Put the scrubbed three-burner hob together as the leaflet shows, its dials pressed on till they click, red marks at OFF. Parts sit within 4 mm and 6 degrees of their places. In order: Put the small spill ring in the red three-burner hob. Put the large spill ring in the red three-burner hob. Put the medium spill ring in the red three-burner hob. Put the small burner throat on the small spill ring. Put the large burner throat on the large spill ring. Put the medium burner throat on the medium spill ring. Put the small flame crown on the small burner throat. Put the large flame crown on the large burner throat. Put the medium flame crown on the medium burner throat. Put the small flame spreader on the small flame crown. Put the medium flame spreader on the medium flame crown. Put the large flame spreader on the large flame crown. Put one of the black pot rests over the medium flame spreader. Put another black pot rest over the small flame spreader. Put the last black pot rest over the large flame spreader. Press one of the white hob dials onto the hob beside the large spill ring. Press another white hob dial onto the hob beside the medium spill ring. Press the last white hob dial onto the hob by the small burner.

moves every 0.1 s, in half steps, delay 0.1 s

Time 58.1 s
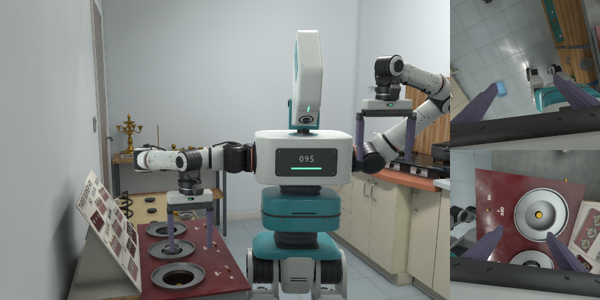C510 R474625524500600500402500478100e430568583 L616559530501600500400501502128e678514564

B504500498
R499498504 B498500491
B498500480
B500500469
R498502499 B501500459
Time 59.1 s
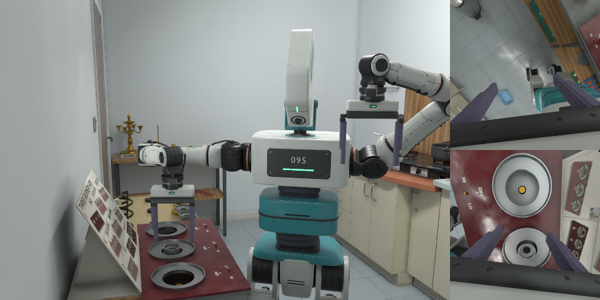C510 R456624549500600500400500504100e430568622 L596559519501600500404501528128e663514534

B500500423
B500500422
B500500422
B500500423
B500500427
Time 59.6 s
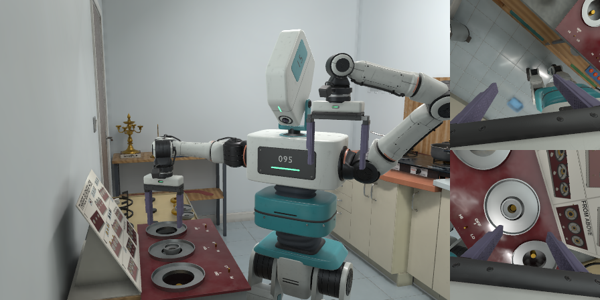C510 R446624580500600500405500530100e439568654 L573559514501600500415501552128e644514513

B500500432
B500500438
B500500445
B500500453
B500500462
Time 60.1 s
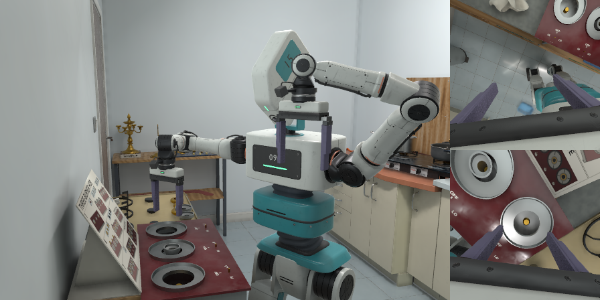C510 R445624611500600500415500553100e457568685 L551559516501600500430501572128e619514497

B500500472
R500500497 B500500483
L501500498
hold
hold
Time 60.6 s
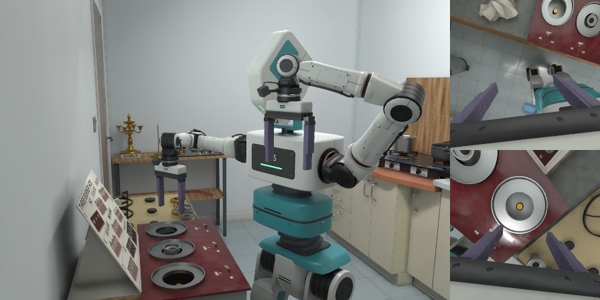C510 R446624622500600500421500561100e464568695 L543559518500600500437501578128e609514493

hold
R500500500
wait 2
R501504521
R505510546
R507514570
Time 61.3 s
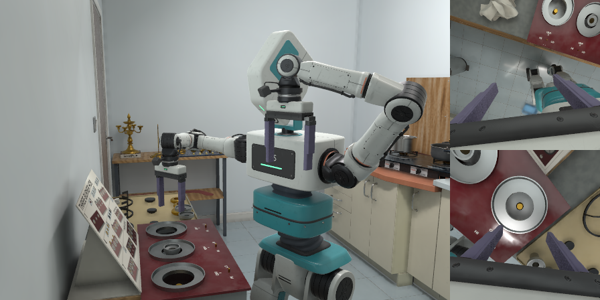C510 R446625624500600500421500561100e466568696 L543559517500600500437500578128e610514493

R507516586500502500500
R508518594
R509518597
R507518596500502500500e594490542
R508518594e590492531
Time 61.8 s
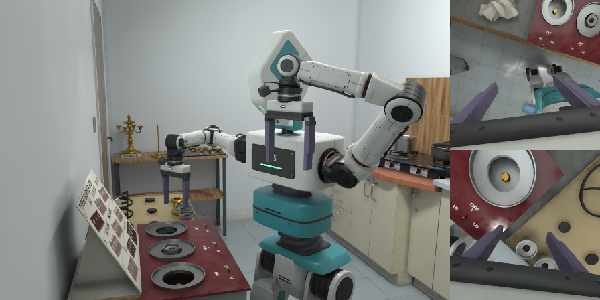C510 R448629647500600500421500561100e488565711 L543559517500600500437500578128e610514493

R508518594e586492523
R508518594e578496517
R508516594
R508518592500502500500
R507516576
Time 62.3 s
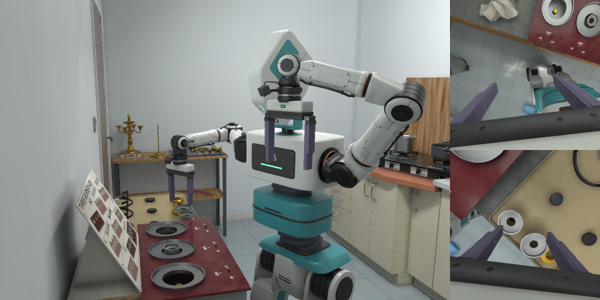C510 R450634673500600499422500562100e511563717 L543558518500600500437500578128e610514492

R503510555503502500500
R501504531
hold
hold
hold
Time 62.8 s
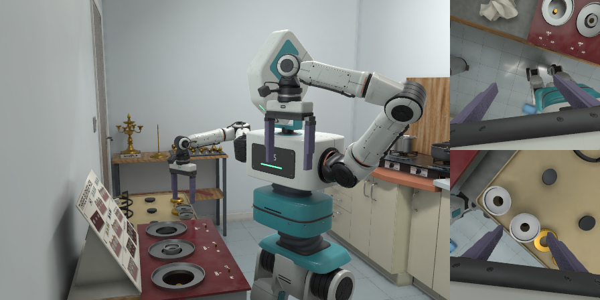C510 R452637686500600500422500563100e519562718 L543559517500600500437500578128e610514492

hold
R500522497e497506500
R498544496e496510502
R497544498e492510501
R497532500
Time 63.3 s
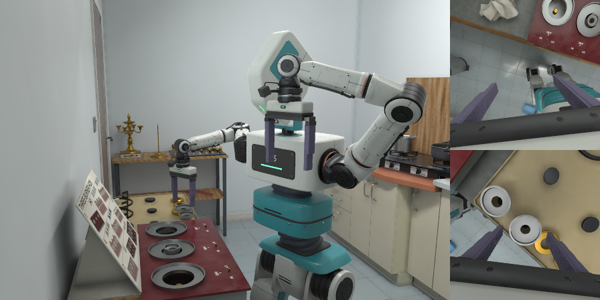C510 R451643685500600500422500563100e518563718 L543559517500600500437501578128e610514493

R502518501
hold
R500500500
R500500500500500500474
hold
hold
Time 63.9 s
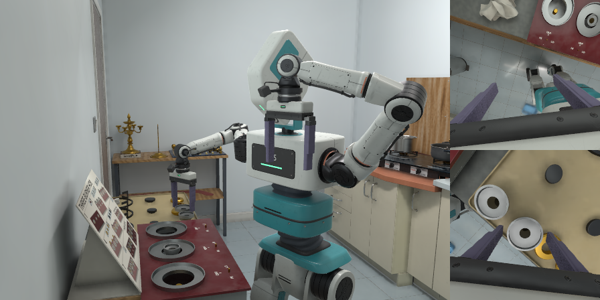C510 R451646685500600500422500563100e517563718 L543559517500600500437501578128e610514492

hold
hold
hold
R500498500
R500484500
R500466500
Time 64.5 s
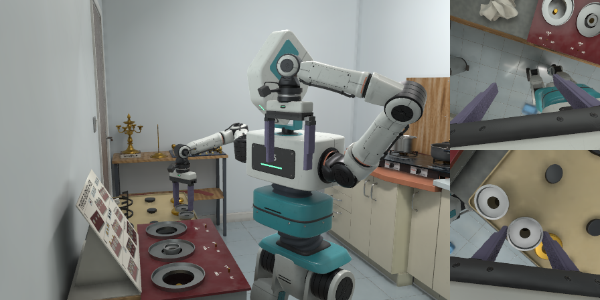C510 R451646685500600500422500563079e517563718 L543559517500600500437501578128e610514492

R500458500
R500460500
R498476499
hold
hold
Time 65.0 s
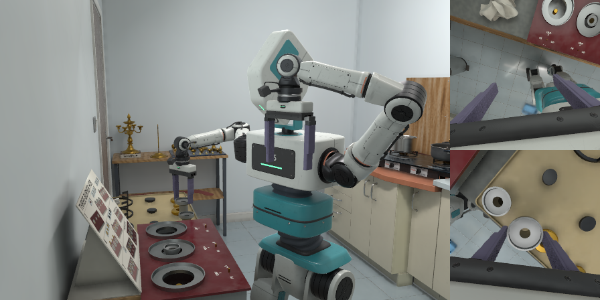C510 R451637685500600500423500563079e519562718 L543559517500600500437501578128e610514492

hold
R501478498
R502456491e504500501
R503450467e492502501
R505456438e468502499
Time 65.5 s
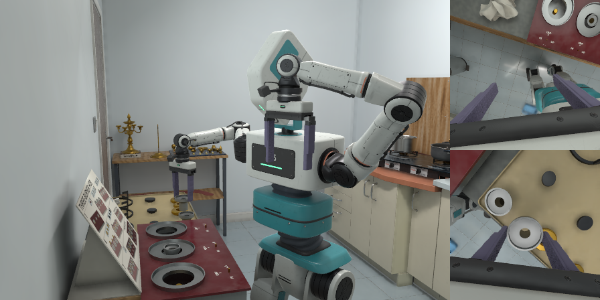C510 R451633685500600500422500563079e519562718 L543559518500600500437501578128e610514493

R506466414e451502498
R508476400
R509484396
R509488393
R509488393
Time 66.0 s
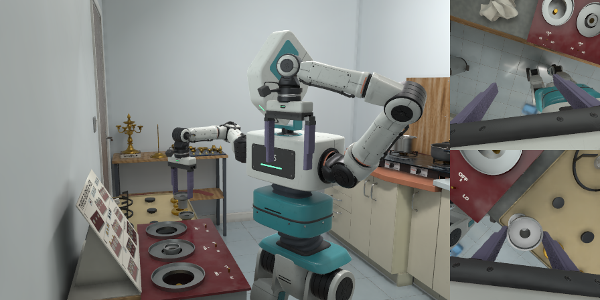C510 R453624661500600501423499563079e504562716 L543559517500600499437501578128e610514493

R509490393
R507492395
R509494393
R509494393
R509496393
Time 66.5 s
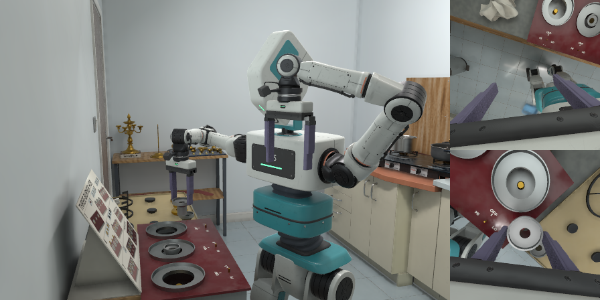C510 R456622629500600501422499563079e469567699 L543559518500600499437501578128e610514493

R509498393e410520404
R509498393e421514396
R509496393
R509496393
R510496392
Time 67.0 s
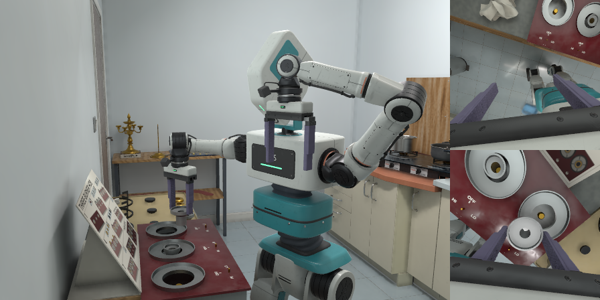C510 R458621603500600501423499563079e451571675 L543559517500600499437501578128e610514493

R509498393
R509498393e478480397
R509496393e487474402
R507494395e495488401
R509498393e503494397
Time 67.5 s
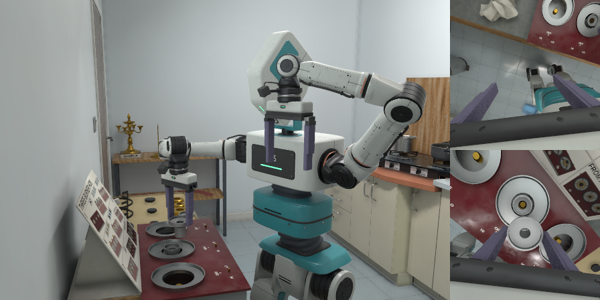C510 R461621574500600501423499563079e443569644 L543559517500600499437501578128e610515493

R507500392
R507500392
R507500395
R506502394
R507504392
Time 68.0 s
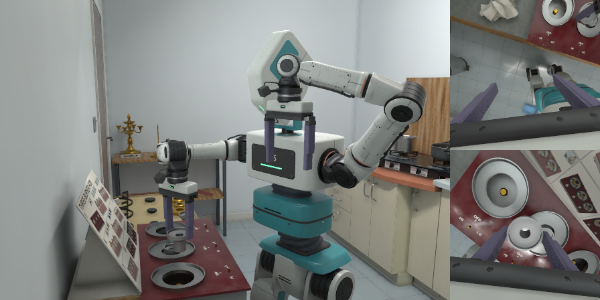C510 R463621541500600501423499563079e449567610 L543559517500600499437501578128e610514493

R506504396
R504504412
R503504434
R500500464
R496498489
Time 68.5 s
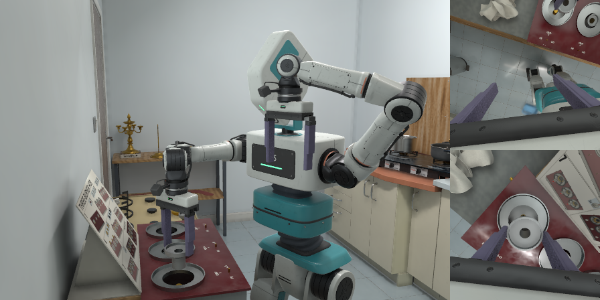C510 R466623518500600501423500563079e460566592 L543559517500600499437501578128e610514493

hold
hold
hold
hold
R500518500
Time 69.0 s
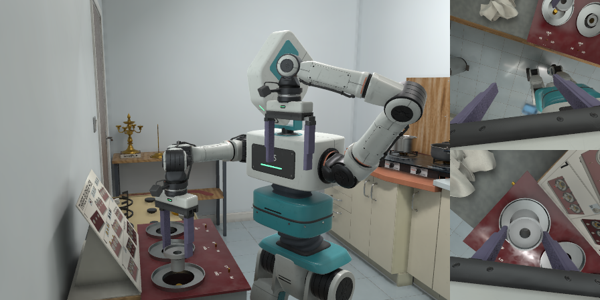C510 R465622518500600500422500563079e460566592 L543559517500600500437501578128e610514493

R500540500
R502550501
R502548501
R500546500
R500544500
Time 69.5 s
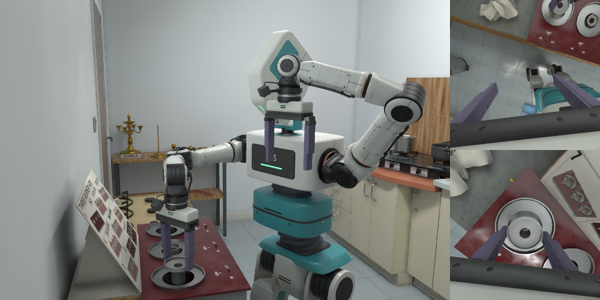C510 R465634518500600500422500563079e459571592 L543559517500600500437501578128e610514493

R500534500
R500522500
R500510500
R500502500
hold
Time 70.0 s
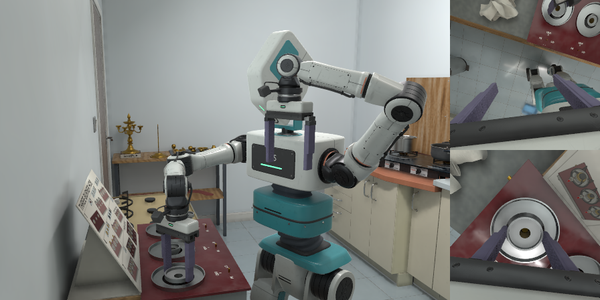C510 R465640518500600500422500563079e459575593 L543559517500600500437501578128e610514493

hold
R500502500500500500519
hold
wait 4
R500486500500500500490
R500464500
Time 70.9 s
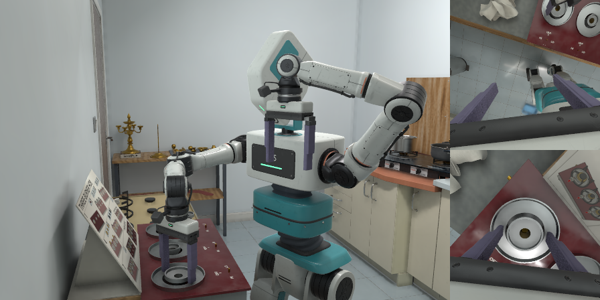C510 R465641518500600500422500563098e459575593 L543559517500600500437501578128e610514493

R499452512
R498454536
R496466565
R491482591
R490494606
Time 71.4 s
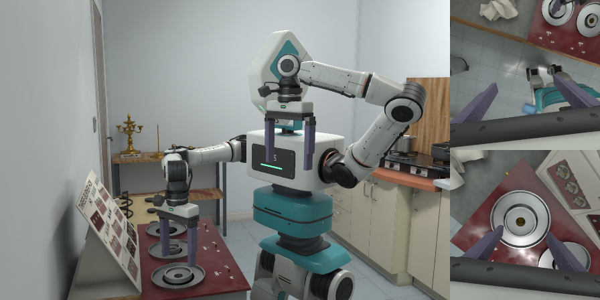C510 R464630528499600499422500563098e451571605 L543559517500600500437500578128e610514492

R492502610
R492504610
R492506610
R491506611
R491506611
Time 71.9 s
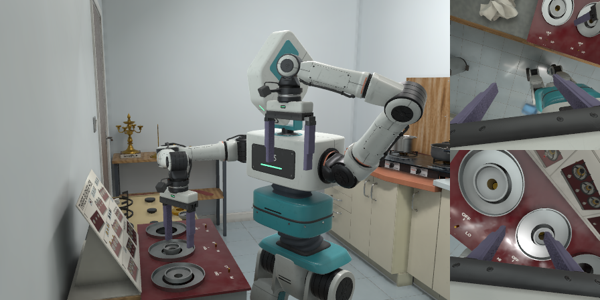C510 R462630558499600499422500563088e443573633 L543559517500600500437500578128e610514492

R492506610
R492506610
R492506610
R492506610
R492506610
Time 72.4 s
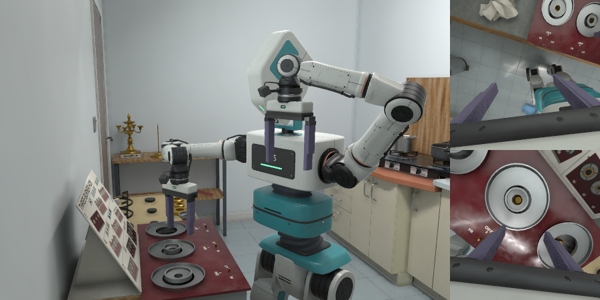C510 R459631585500600499422500563088e445573658 L543559517500600500437500578128e610514492

R492506610
R492506610
R492504610
R493504608
R495506609
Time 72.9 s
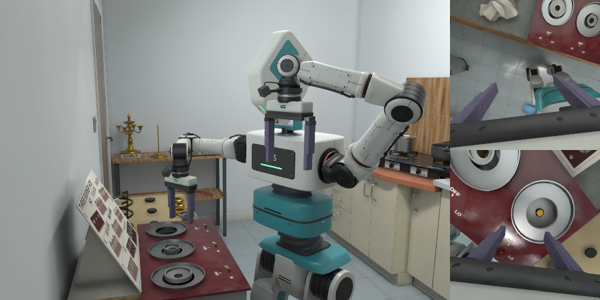C510 R457633615500600500422500563088e460570690 L543559517500600500437500578128e610514492

R496506608
R497506609e611480575
R500508608
R501510607
R503510598
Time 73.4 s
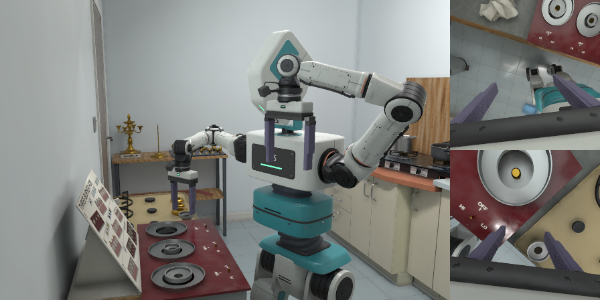C510 R456635647500600500422500563088e496563714 L543559518500600500437500578128e610514492

R504510581
R503508552
R500504523
R499500504
hold
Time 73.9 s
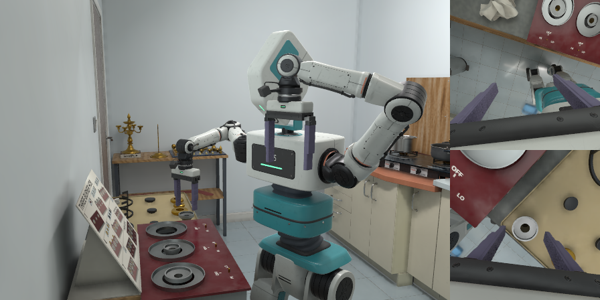C510 R457637662500600500422500563088e508560717 L543559517500600500437501578128e610514493

hold
R500520500
R500542500e496506502
R500544500
R500534500
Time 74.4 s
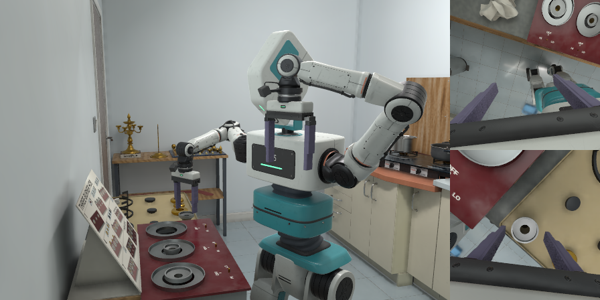C510 R457643662500600500422500563088e506561717 L543559517500600500437501578128e610514493

R500518500
hold
hold
R500500500500500500473
hold
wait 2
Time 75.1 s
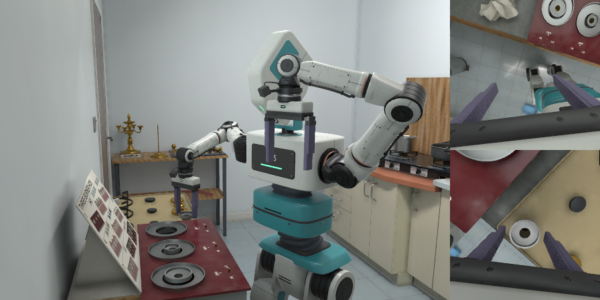C510 R457646662500600500422500563088e506561716 L543559517500600500437501578128e610514493

hold
hold
R500498500
R500484500
R500466500
R500458500
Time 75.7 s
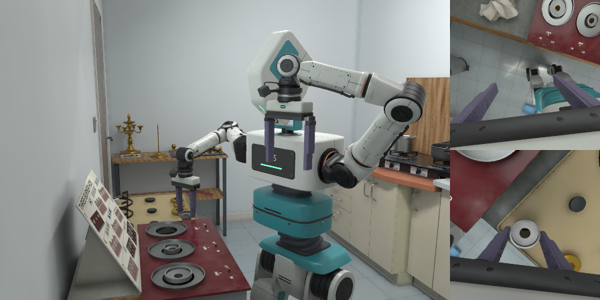C510 R457645662500600500422500563067e506561716 L543559518500600500437501578128e610514493

R500460500
R500476500
hold
hold
R495480481
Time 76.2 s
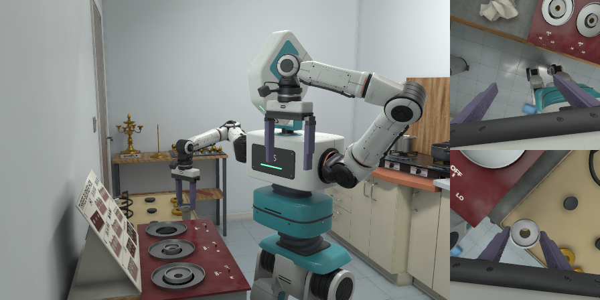C510 R457637662500600500422500563067e508560717 L543559517500600500437501578128e610514493

R490458460
R485442438e433516486
R480438421e408520475
R475452411e390518459
R474472402
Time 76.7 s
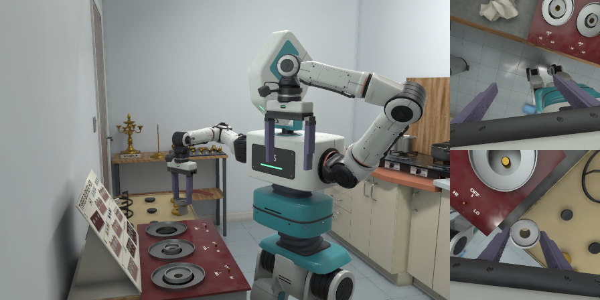C510 R454626650500600500422500563067e493563713 L543559518500600499437501578128e610514493

R475486398
R473492394
R474500392
R473508397e419518415
R479522419e447512434
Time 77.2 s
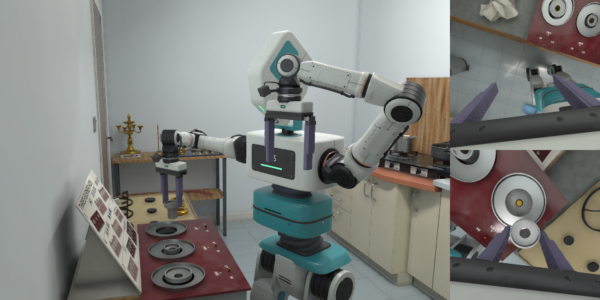C510 R446622622501600501423500563067e463569693 L543559517500600499437501578128e610515493

R486536446
R494546475
R499550494
R500548500
R499544502
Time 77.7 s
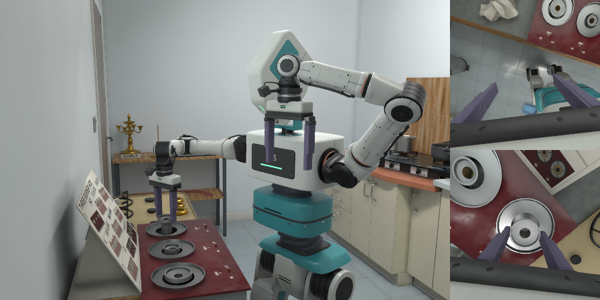C510 R443633609500600501422500563067e455573682 L543559517500600500437501578128e610514493

R500536503
R500524500
R500512500
hold
hold
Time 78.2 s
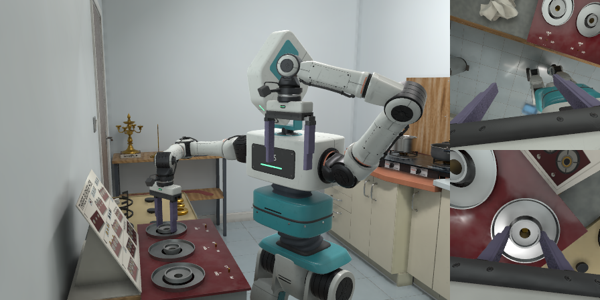C510 R443640609500600500422500563067e455575683 L543559517500600500437501578128e610514493

R500502500500500500519
hold
hold
hold
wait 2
R502486501500500500492
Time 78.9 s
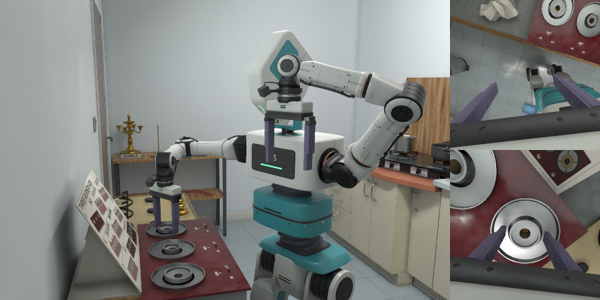C510 R443641609500600500422500563086e455575683 L543559517500600500437501578128e610514492

R502464501
R499454512
R499458534
R500474563
R498492589
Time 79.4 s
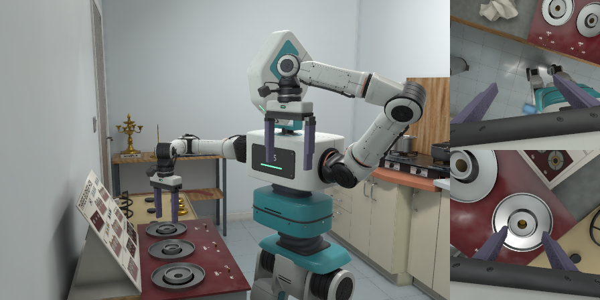C510 R443632614500600500422500563078e457572686 L543559517500600500437501578128e610514493

R498506604
R499512607
R499514607e591472569
R499516607e590476556
R497516609e586474543
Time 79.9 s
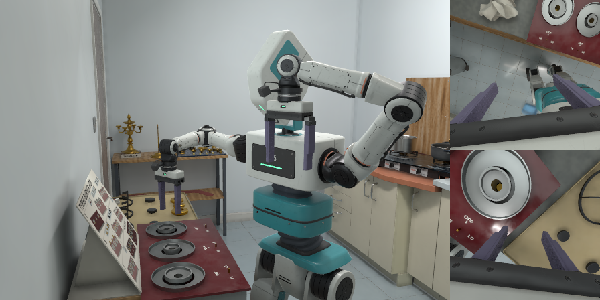C510 R443634642500600500422500563078e478565706 L543559517500600500437500578128e610514492

R497516609e583476536
R499516607e579478528
R497516606e570484521
R499516607e563488516
R497516609e553490510
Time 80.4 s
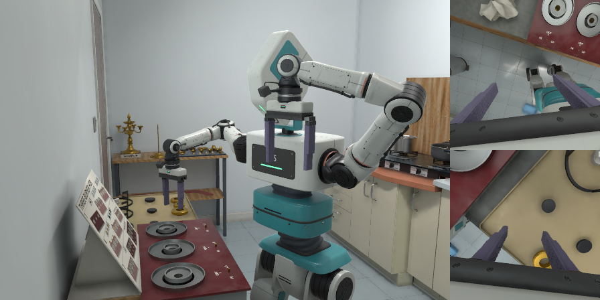C510 R442638672500600500422500563078e501559715 L543559517500600500437500578128e610515493

R497518609e547496508
R497516606
R497516606
R499516607
R497516609
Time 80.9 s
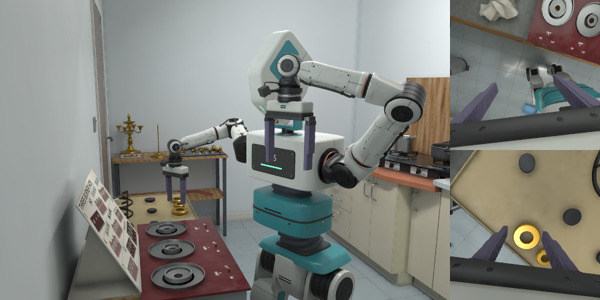C510 R441643702500600499422501563078e512557717 L543559517500600500437500578128e610514493

R497516609e506512502
R497514596e499514502
R499512577e494510501
R498508552e494508501
hold
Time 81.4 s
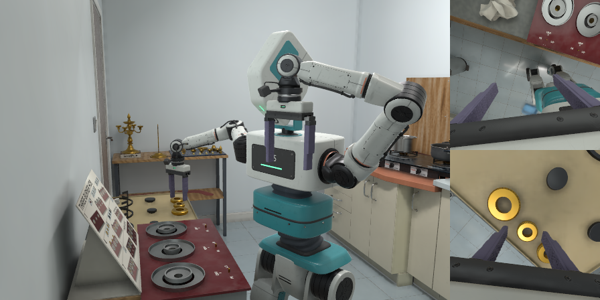C510 R441647728500600499422501563078e513560717 L543559518500600500437500578128e610514493

R499500504
hold
hold
R500522500
R500544500
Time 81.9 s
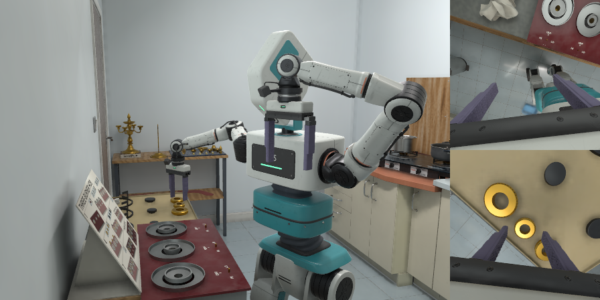C510 R441649729500600500422500563078e512561717 L543559517500600500437500578128e610514493

R500546500
R500534500
R500518500
hold
hold
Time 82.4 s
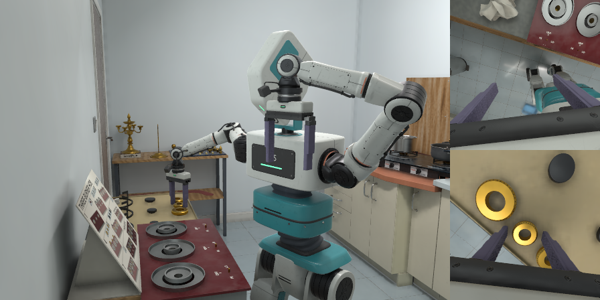C510 R441656729500600500422500563078e510562717 L543559517500600500437501578128e610514493

R500500500500500500473
R500500500
hold
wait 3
R500496500
R500482500
